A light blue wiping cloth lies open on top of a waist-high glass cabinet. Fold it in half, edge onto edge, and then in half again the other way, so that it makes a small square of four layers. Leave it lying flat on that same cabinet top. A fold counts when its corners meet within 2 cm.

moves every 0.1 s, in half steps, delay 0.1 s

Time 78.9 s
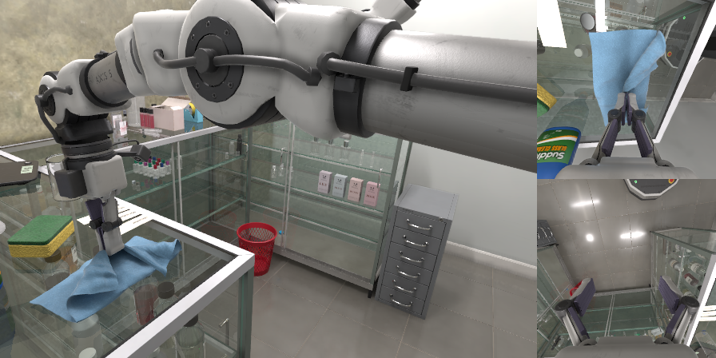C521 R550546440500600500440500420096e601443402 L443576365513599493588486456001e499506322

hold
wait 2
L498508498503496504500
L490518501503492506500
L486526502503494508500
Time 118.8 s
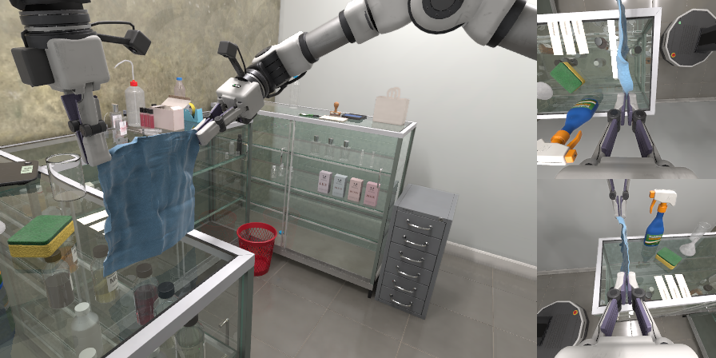C521 R473541396446550432419493558002e568482399 L447538355507599512581502441002e507463306

R541546474507494507500 L541540474505492507500
R543544474504496503500 L543542476503494504500
R541544476504496503500 L541544476500494502500
R540548479502498500500 L539546477
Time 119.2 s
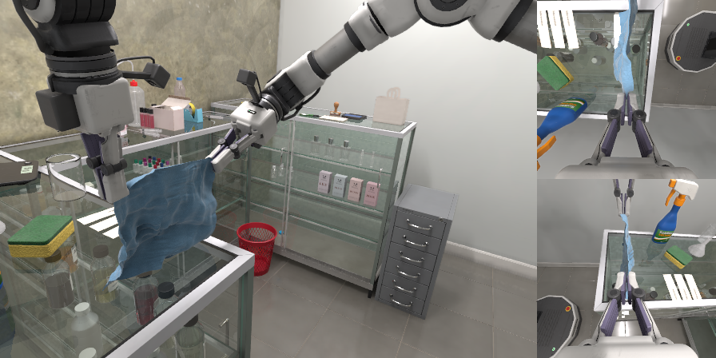C521 R481551391446550432418486555002e568479397 L454548349502599515584507446002e510456302

R538548479497502496500 L538546479497500496500
R537544477495504493500 L536544479497500494500
R536540479495504491500 L534540481495500493500
R530532484495504493500 L528532484495500493500
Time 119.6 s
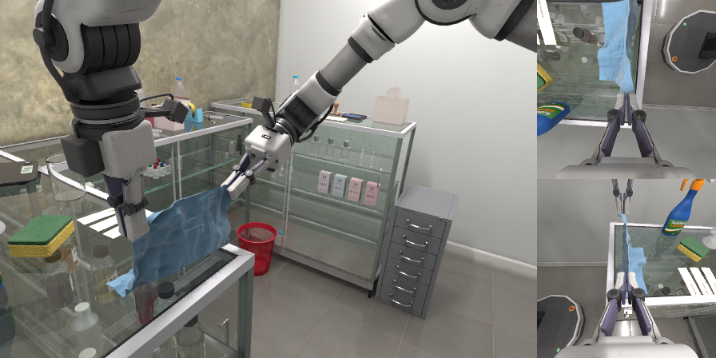C521 R488561386446550432418489556002e567479395 L461558345504599514585504447002e511455300

R521522489495504495500 L521522489495500495500
R513512494495504495500 L513510494
hold
R504498499500500500500
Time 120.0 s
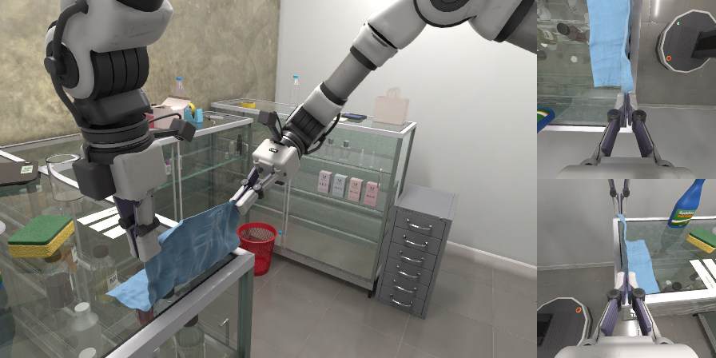C521 R491566384446550432420494559002e566480394 L465562343507599512585500447002e510456301

hold
hold
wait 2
L502498502
hold
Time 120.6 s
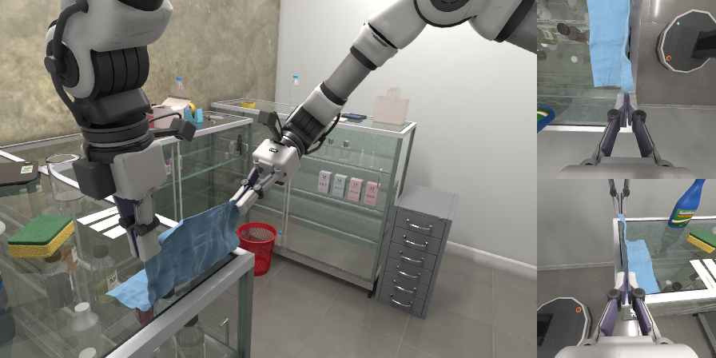C521 R491566384446550432419494559002e566480394 L465562343507599512585500447002e510456301

R502498502 L502498502
hold
hold
hold
R498498502495504495500 L496500503497500494500
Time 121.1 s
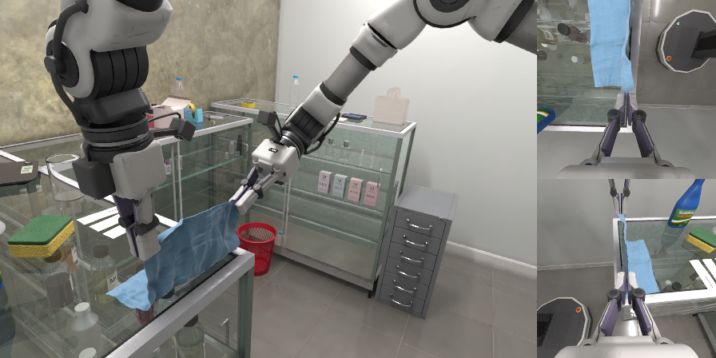C521 R491566384446550432419494559002e566480394 L464562343507599512585500447002e510456301

R493500505490510487500 L491502505494500489500
R487506508485514482500 L483506508490500485500
R483508510481516478500 L479508511490500485500
R483510510481518476500 L477510511492500487500
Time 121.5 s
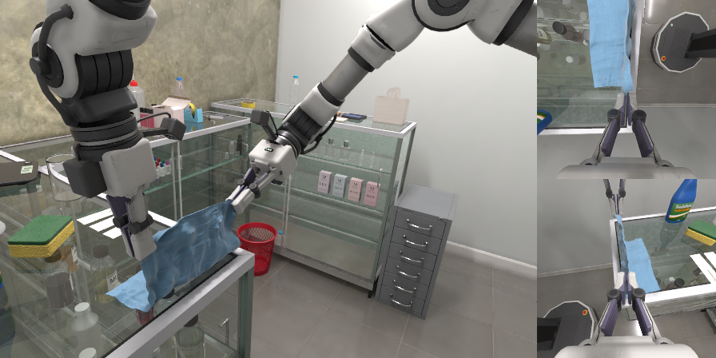C521 R489566385446550432423504564002e566482395 L462563344514599508585492447002e507461303

R483510510481518476500 L479510511492500489500
R485512508481518476500 L479512509495500493500
R485512510481518476500 L481514509497500494500
R483516510481518476500 L481518509497500496500
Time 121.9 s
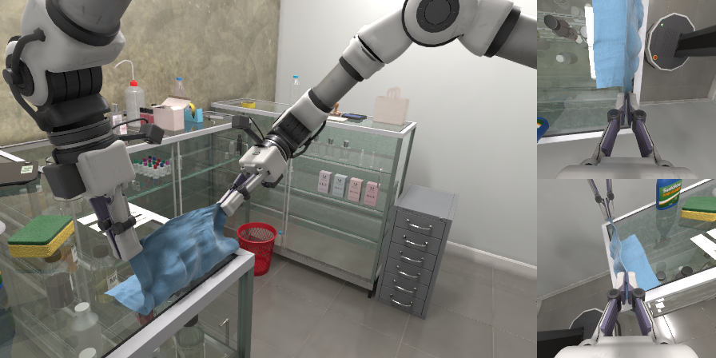C521 R484569387447550432434526570002e565487397 L457565347523597502583482448002e502471307

R483518510481518476500 L481522511498500498500
R485520512481520476500 L481524511
R485522512481518476500 L481526511
R487522510483516476500 L485526508
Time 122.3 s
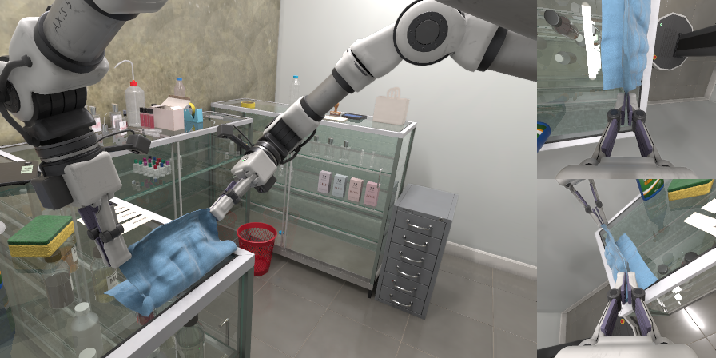C521 R480573390447550431450547573002e564494400 L452570349525597501583479448002e498480310

R489524509485516480500 L487528506
R493520507488512483500 L490522503
R497514504490508487500 L494516503
L500508502
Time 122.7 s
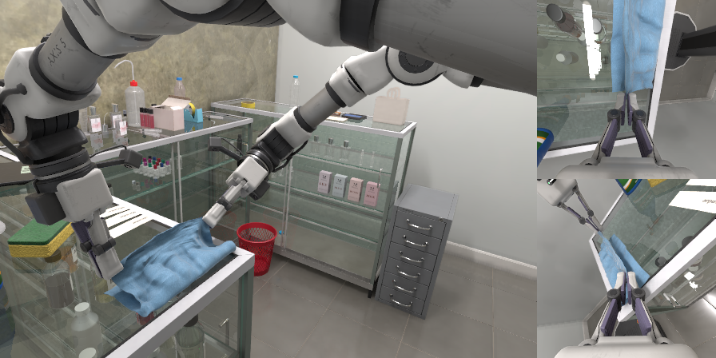C521 R477578392448550431466562571002e563503402 L448576350525597501583479448002e496489312

R504500501498502498500
hold
L504496497
L502498500
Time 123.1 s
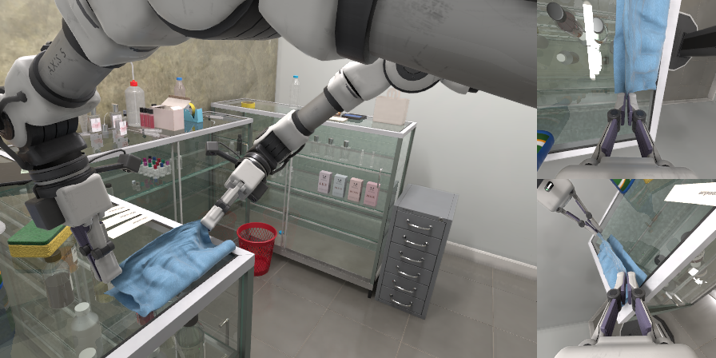C521 R476579392448550431469564570002e563505402 L448577351525597501583479448002e496490312

R501502504497504496500 L496506503498500500500
R495508507493508493500 L493516505
R493514509491508489500 L491524507496500503500
R495518509491508489500 L491526507497502504500
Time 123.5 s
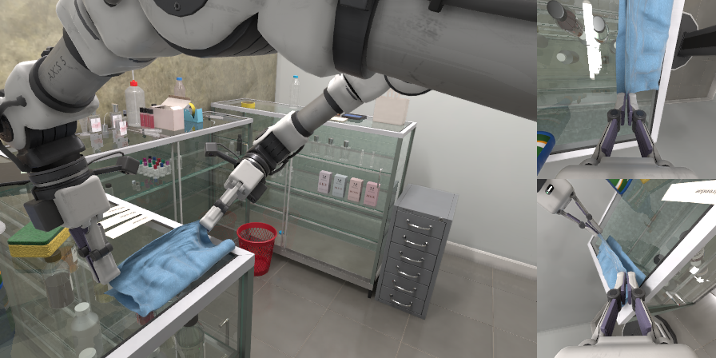C521 R475580392448550431472567569002e563507403 L446579351525597500583479448002e495494313

R497514506493508493500 L495524507499502504500
R501508504497506494511 L498518502501500504510
R504500501 L502506500501500504500
R504494501 L504498497500500502516
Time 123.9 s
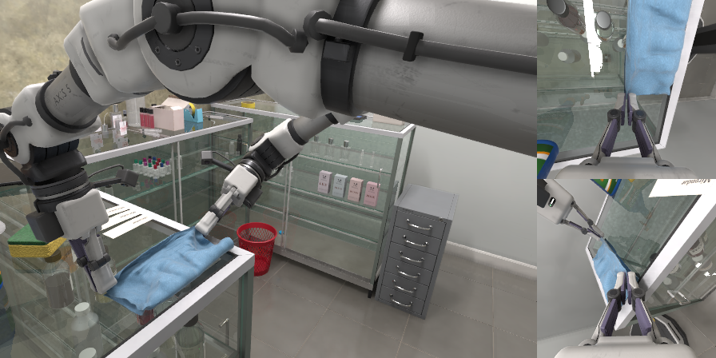C521 R473584394448550431480571567003e562512403 L444584353523597499583480448003e494500315

R504492503 L502494500
R507494507 L500494502500500502500
R513492522500498502500 L497486504501500506500
R521486540503496506500 L497478506501500510500
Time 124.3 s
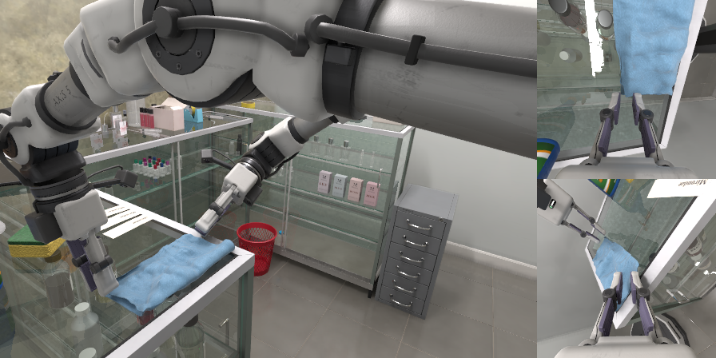C521 R473583395448551431481571567013e563512404 L443584353522598499583481448019e494500315

R533480550508492513500 L505466507502500514500
R541474551513486519513 L517458508502500514500
R540474545517484522500 L527458507502502512500
R537476537519482524521 L531466508501502510493
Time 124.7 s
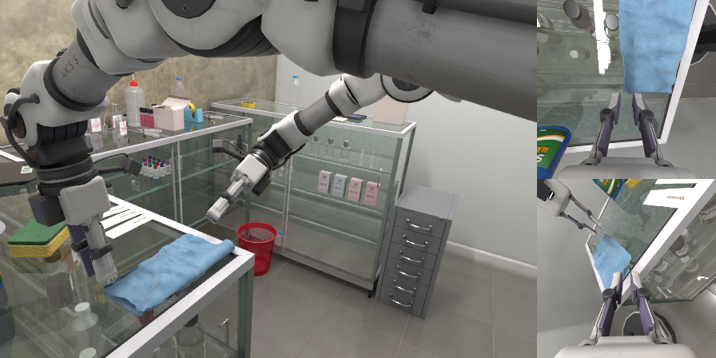C521 R479579406448550431469564570025e567507411 L444577355513599500584490447019e498487315

R534478532519482524500 L532480510501500508500
R534478532519482524513 L532490510499500506500
R537478533519482524500 L534496510499500506500
R539480533519482524500 L538496509501500506500
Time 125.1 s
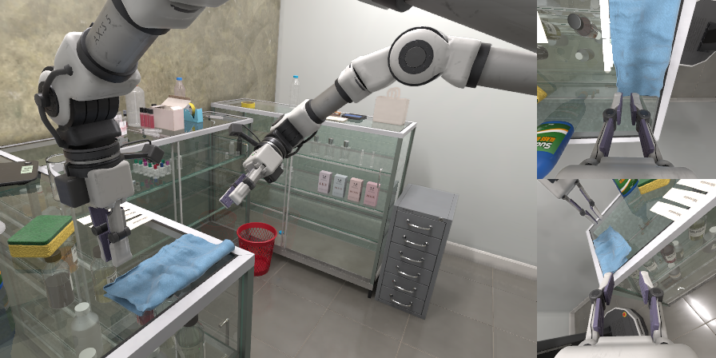C521 R485575412448550431452549573049e569502414 L449574357507600501584494447012e502480316

R538480529519484524500 L542498511501500506500
R540480527519484524500 L542496511
R540480525521484523500 L544498510501500504500
R539482523521484521500 L544498510499500504500
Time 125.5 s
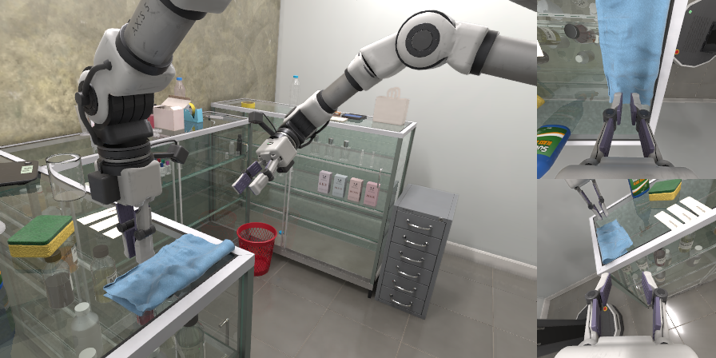C521 R493571419447551432436529571050e574495419 L457574359503600501585498447012e508474319

R539484521521486521500 L544498510499500504500
R537484517519486520500 L543498508
R528488510516490514500 L535498507
R519492508511492511500 L525498505500500500500
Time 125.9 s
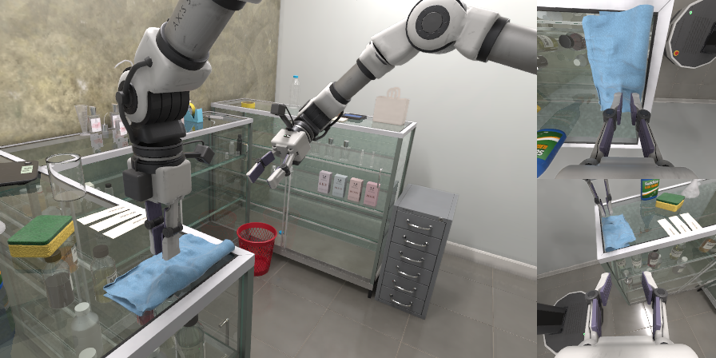C521 R501568424445552434426507567050e578488422 L466574362500600500585500447012e514469323

R510496501 L514500500
R504498499502498502500
R502498498 L502498498
hold
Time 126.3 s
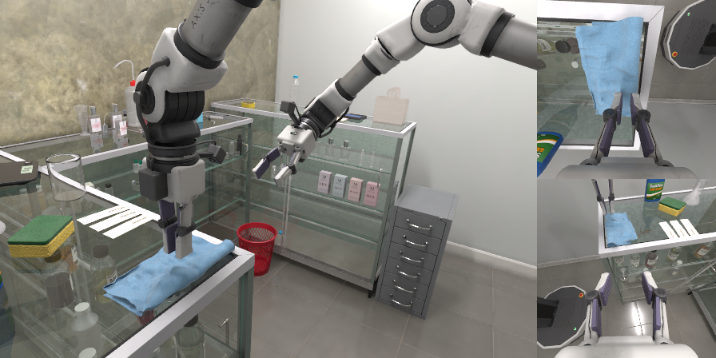C521 R503567425445553435423500564050e580486423 L469574363500600500585500447012e516468324

hold
hold
R501498496
hold
R501498496
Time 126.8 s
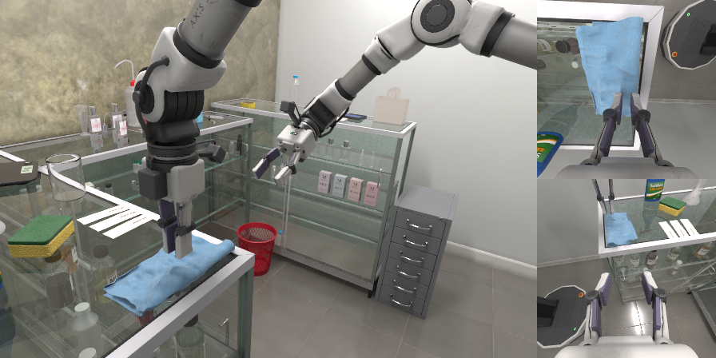C521 R503567425445553435423500564050e580486423 L469574363500600500585500447012e516468324

hold
hold
R485502482504502497483 L489500493502500500517
R465508466507502495500 L477500491504500499500
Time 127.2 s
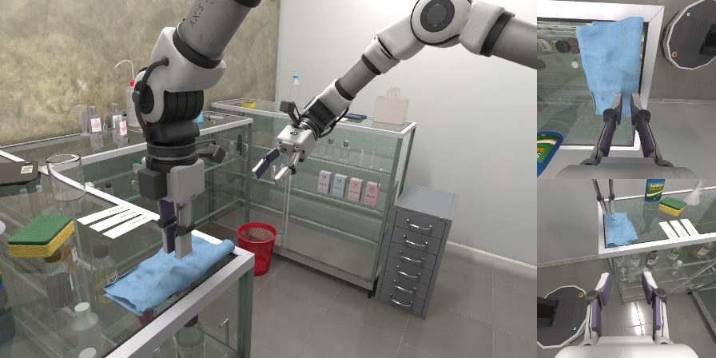C521 R502567424445554436424500565049e579486422 L468574362500600500585500447017e516468323

R445512449509504493500 L462502487504500497500
R434516440511504491500 L454504484506500497500
R429516437513506490500 L449506482506500497500
R429516439513506490500 L452504484506500497500
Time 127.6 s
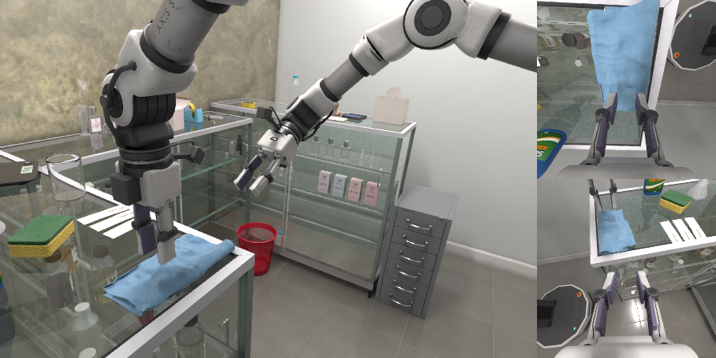C521 R491571414448561440425500566033e573488414 L460574360502600503585500447029e511471320

R431516438511506491500 L454504488506500497500
R434516440511506491500 L456502488506500497500
R436516442511506491500 L458502487506500497500
R443514447509506493500 L460504489506500497500
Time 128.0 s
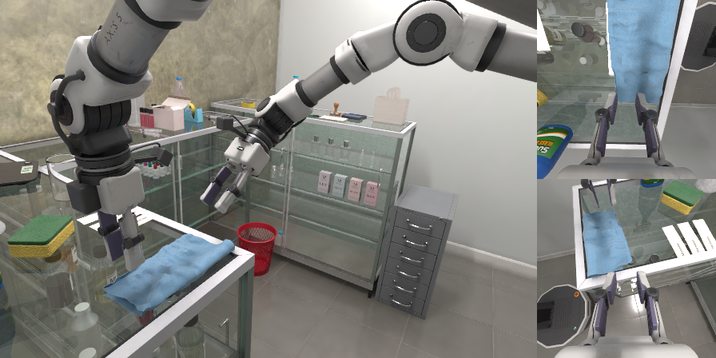C521 R475574402451570448428500569033e565494402 L450576358505600507585499447029e503477315

R454510458507504495500 L469502492504500499500
R470506472506504497500 L481500494502500500500
R488502485504502497500 L494498497
L502498500
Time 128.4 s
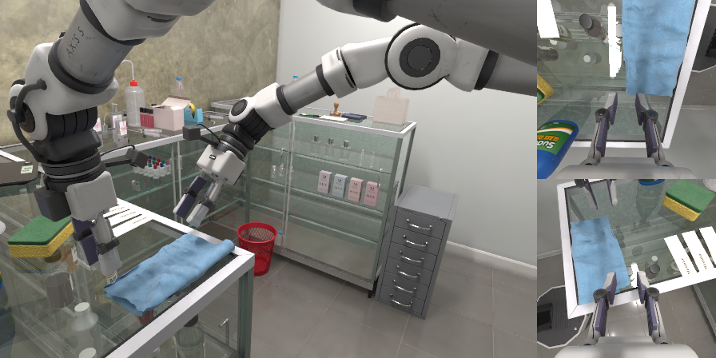C521 R466577394453574453429500571033e560503395 L443577356507599510585499447029e499483313

hold
R506498499
hold
hold
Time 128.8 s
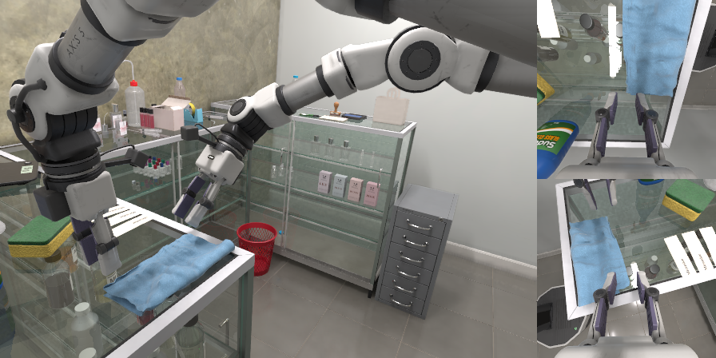C521 R466577394453575453429500571033e560504394 L443576356507599510585500447029e498483312

hold
R508498501 L504498501
R508498501
hold
hold
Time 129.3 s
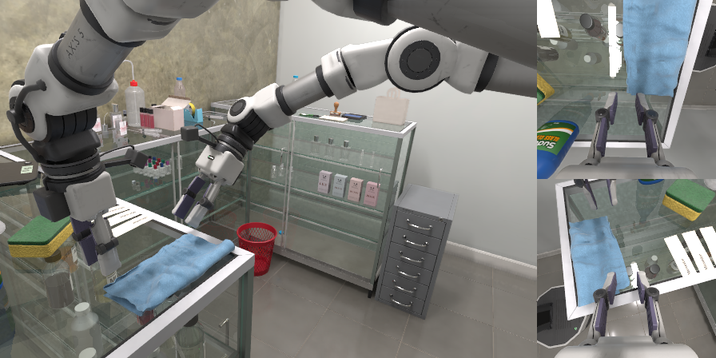C521 R466577394453575453429500571033e560503394 L443577356507599510585500447029e498484313

hold
R506516497 L510514501498500502500
R504532497 L514530502495500505500
R504538497 L512536502
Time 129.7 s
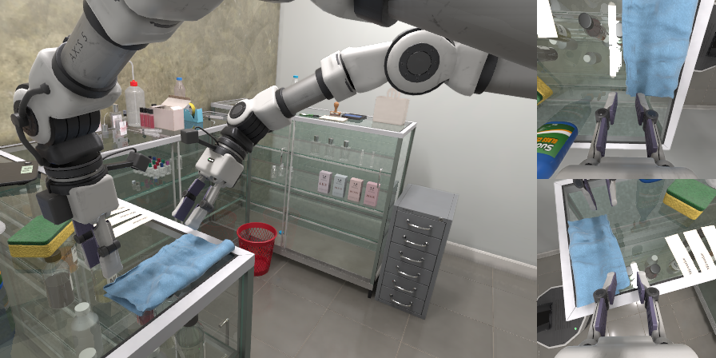C521 R466580393453575453429500571033e560505394 L444579356506599509585500447029e498484313

R504530499 L506528503
R506524499 L504522499
R508520497500500502489 L504514497500500500490
R511512494 L507506495
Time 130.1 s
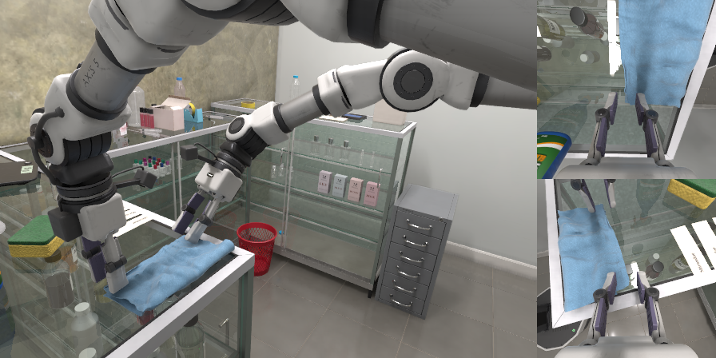C521 R465586394453574453429500571033e559511395 L445585357505600507585500447029e498487315

R513512492500500500479 L510502497500500500482
R511512492 L508502497
R511512494502500500494 L508500497500500500490
R513512492502500500494 L510498497
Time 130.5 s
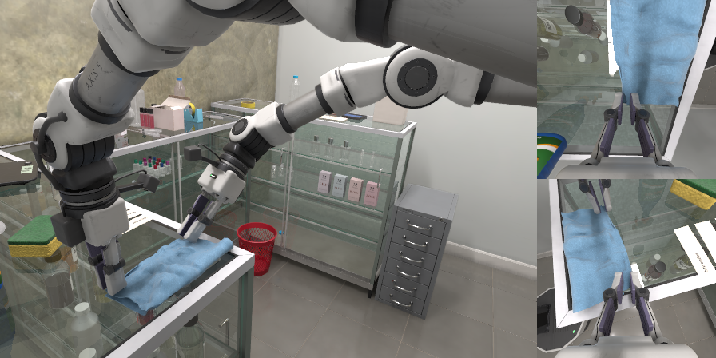C521 R467586392452574452429500571008e559510395 L446586355505600507585500447007e498488315

R513510490 L510498497
L508498497
hold
hold
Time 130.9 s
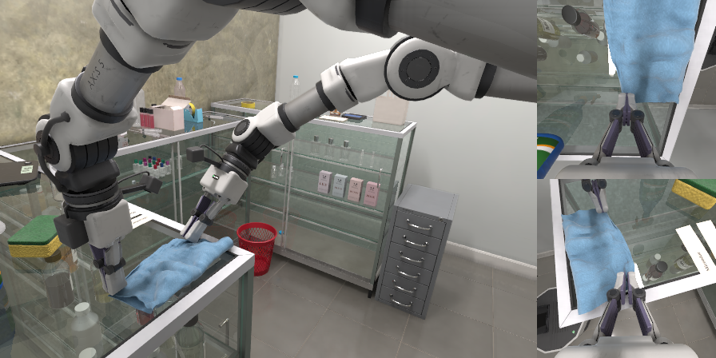C521 R468586392452574453430499571003e559507394 L447586355505600507585500447000e499486315

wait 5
R507502495500498500500 L500488502
R509492495498496500500 L497476504500500500517
R508484497496494503500 L495466505
R508480499 L498464502502500500532
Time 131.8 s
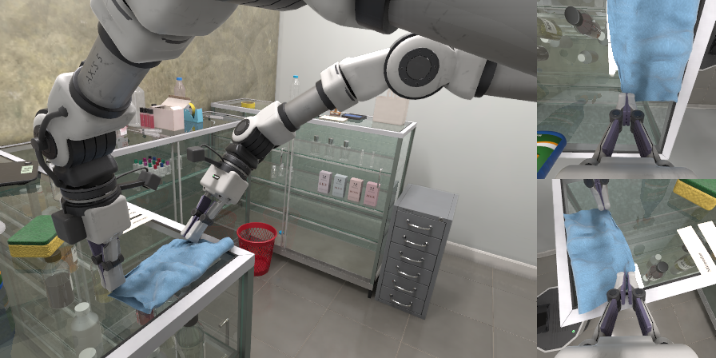C521 R468585391452573452429500570002e559506394 L447584355505600507585500447001e499485314

R510484499498498502500 L502468500
R510488499 L504476499502500500500
R508494499498498500500 L502488500
L502494500
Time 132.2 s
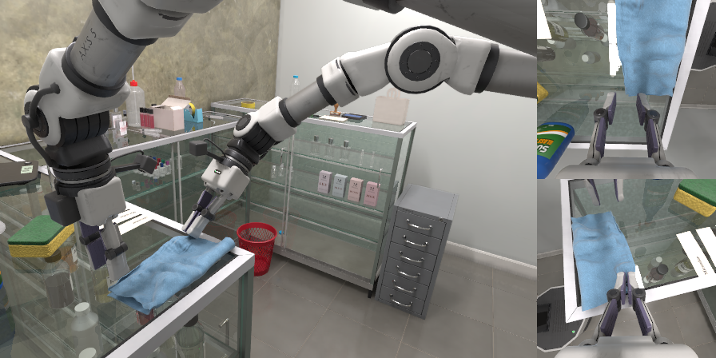C521 R469583391452572450427500569002e560504394 L446578355505599509585500447033e500481313

R504500499500500500500
hold
L504498499
hold
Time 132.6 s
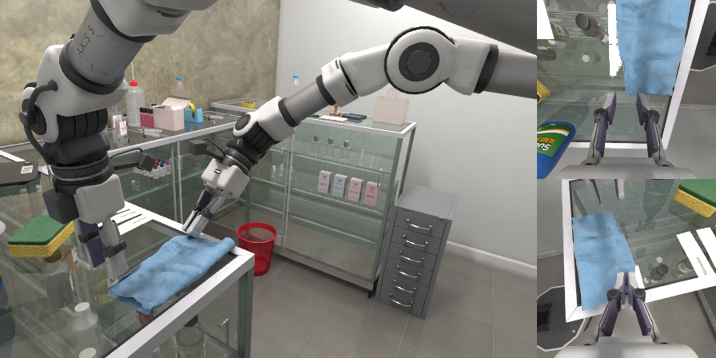C521 R469583391453572449427500568002e560504394 L446577356505599509585500447033e500481313

hold
L506510503496496503500
L507520505491492505500
L507528505491492505500
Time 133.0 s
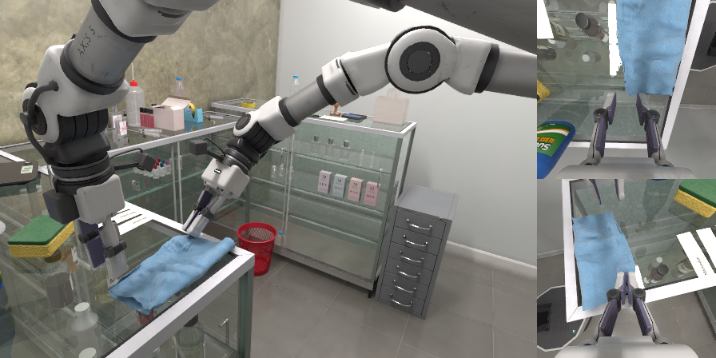C521 R469582391453572449427500568002e560504394 L446578356505600508585500448033e500482313

L506530503493494505500
L506526501
L504520499496500503500
L504516497
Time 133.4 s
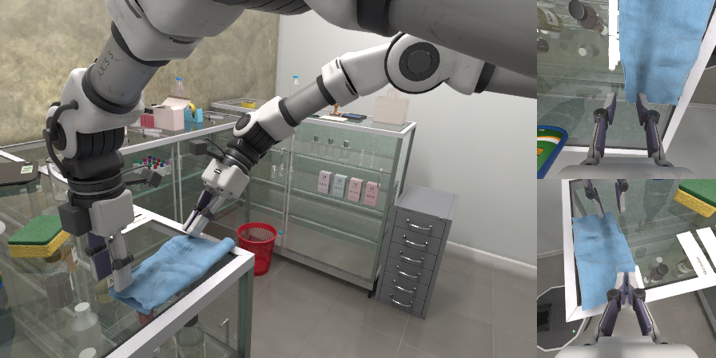C521 R469583391453572449427500568002e560504394 L446584357501600503587500451033e500486317

L504514499498500500489
L508508497
L511506494500500500483
L513508494
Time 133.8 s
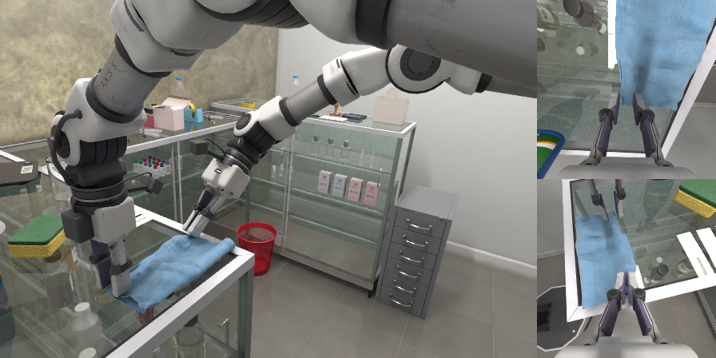C521 R469582391452572449427500568002e560504394 L447586356501600501587500451022e500487318

L511506494500500502494
L513506494500500500495
L513506494
L511506494
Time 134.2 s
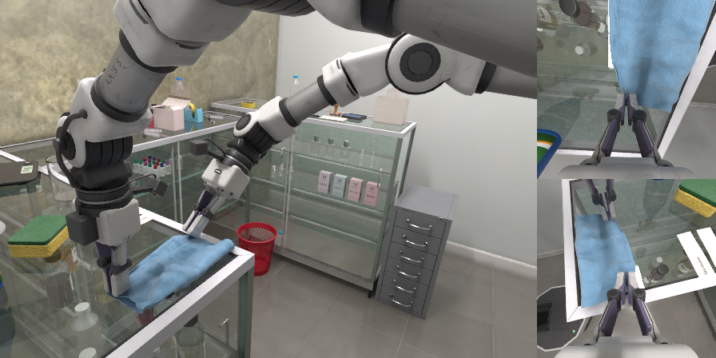C521 R469583391453572449427500568002e560504394 L448587355500600501587500451003e501485317

hold
L506506497
hold
L506504497
R504492499498498502500 L506492497502502500500
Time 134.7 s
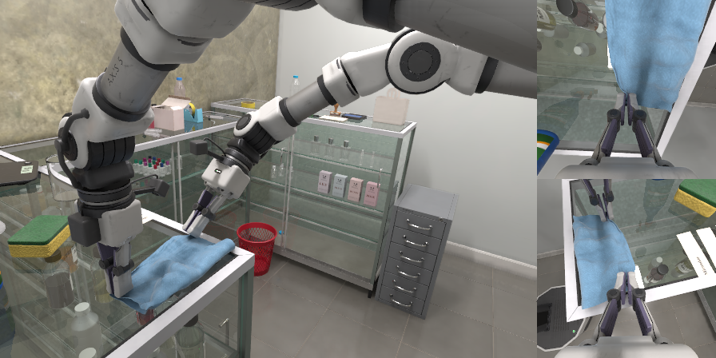C521 R469582391453572449427500568002e560504394 L449587355501600501587500451003e501484317

R506486499 L505478495506502497500
R512478496496496503500 L505464495508504497500
R517472492497496504500 L507458493507506495500
R517472492497496504500 L511462492507506495500
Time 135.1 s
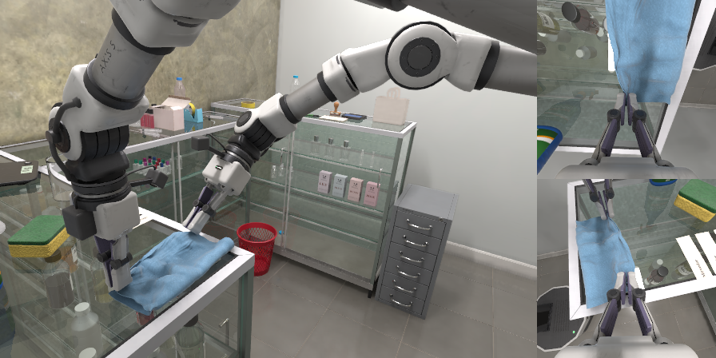C521 R469580391453570447426500567002e560502394 L450582354503600505586500449003e501481315

R515478494496498503500 L509472495507504495500
R510486497496498503500 L506486497
hold
L504500499500502500500
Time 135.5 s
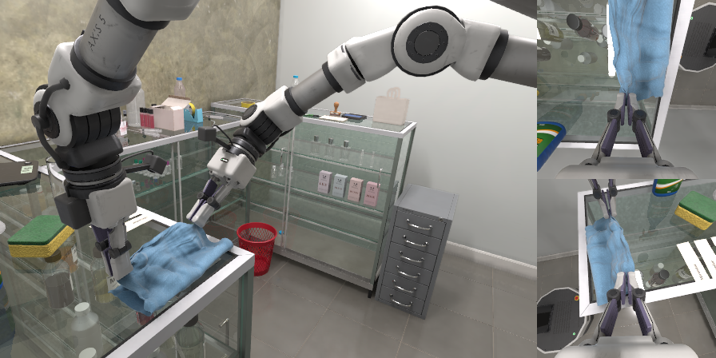C521 R471576390452568445425500566002e561497394 L451577353506599509585500447003e501477312

hold
R506498499 L504496499
L504496499
hold
